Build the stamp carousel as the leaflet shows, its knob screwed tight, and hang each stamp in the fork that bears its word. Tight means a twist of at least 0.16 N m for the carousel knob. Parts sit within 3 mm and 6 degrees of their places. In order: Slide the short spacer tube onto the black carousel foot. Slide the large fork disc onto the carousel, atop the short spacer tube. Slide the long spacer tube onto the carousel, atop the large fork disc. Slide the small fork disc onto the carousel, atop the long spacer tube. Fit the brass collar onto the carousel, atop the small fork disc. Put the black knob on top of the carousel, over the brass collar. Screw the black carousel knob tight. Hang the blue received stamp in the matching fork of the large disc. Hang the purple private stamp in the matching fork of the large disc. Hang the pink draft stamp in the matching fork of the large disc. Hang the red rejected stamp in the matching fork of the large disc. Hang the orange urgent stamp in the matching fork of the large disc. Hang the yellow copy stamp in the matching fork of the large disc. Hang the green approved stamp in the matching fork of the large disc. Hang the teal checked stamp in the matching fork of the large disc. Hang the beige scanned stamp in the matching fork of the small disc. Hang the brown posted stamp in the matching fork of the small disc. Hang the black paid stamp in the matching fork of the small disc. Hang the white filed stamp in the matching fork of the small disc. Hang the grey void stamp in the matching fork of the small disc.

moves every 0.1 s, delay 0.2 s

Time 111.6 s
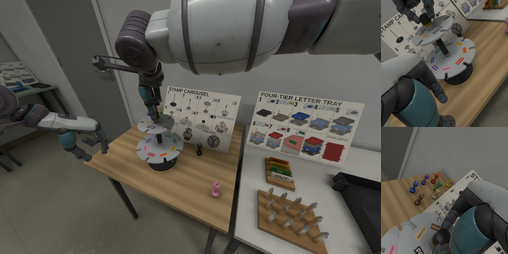C534 R466555361500600499489501599017t522530653i523581655m509554593e579490297 L418580332504600495427500432014t522466653i523418655m509446593e329508228 E522535

Rt500517496i502486496m500500497
Rt502526493i504478492m500499496
R500500500500502501500t502528492i504476491m500500496
R500500500500505501500t502528492i504474491m500500496
R500500500500506500500i504475491m500500496
R500500500500506499500m500500496
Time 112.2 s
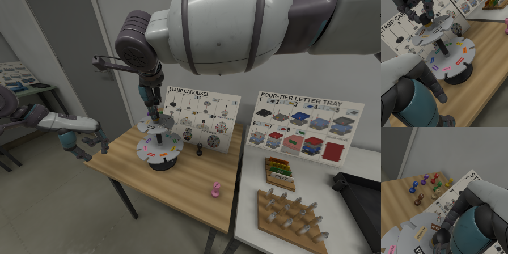C534 R466555361500600499490501599013t522532653i524578655m509554589e579490297 L418580332504600495427500432014t522466653i523418655m509446593e329508228 E522535

R501500500500507500500m500500496
R501500500501507500500
R501500500501507500500t506528492m500500496
R501500500500507500500
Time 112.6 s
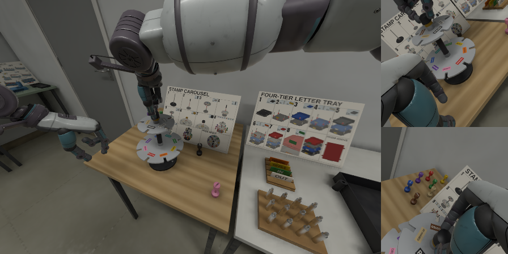C534 R466555361500600499499501600013t519533653i523578655m509554584e577489297 L418580332504600495427500432014t522466653i523418655m509446593e329508228 E522535

R501500500500507499500
R501500500500507499500t508528492m500501498e491493499
R501500500500507500500
R502500500500507500500e495503503
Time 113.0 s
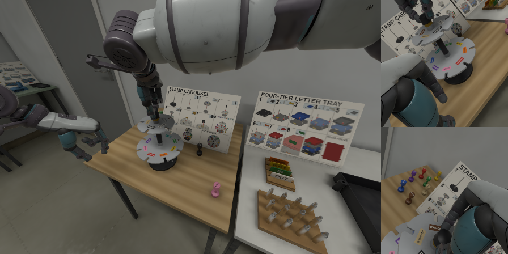C534 R466555361500600500509500600013t518533653i523578655m509554580e574488298 L418580332504600495427500432014t522466653i523418655m509446593e329508228 E522535

R502500500500507499500t511528492e495509506
R501500500500507499500e495510506
R501500500500508500500e495511506
R501500500500508500500
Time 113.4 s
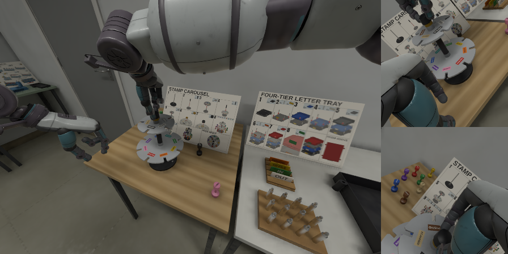C534 R466555361500600500518500598014t517533653i524578655m509555579e572488299 L418580332504600495427500432014t522466653i523418655m509446593e329508228 E522535

R501500500500507500500e494508505
R501500500500507499500t513528492i504476491e494513507
R501500500500508500500
R500500500500508500500
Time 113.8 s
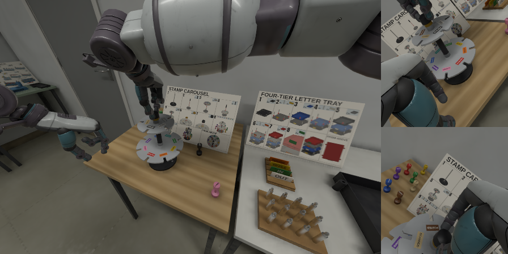C534 R466555361499600500528500596013t517533653i524578655m509555579e570492301 L418579332504600495427500432014t522466653i523418655m509446593e329508228 E522535

R500500500499506499500
hold
R500500500500501500500t513529491
hold
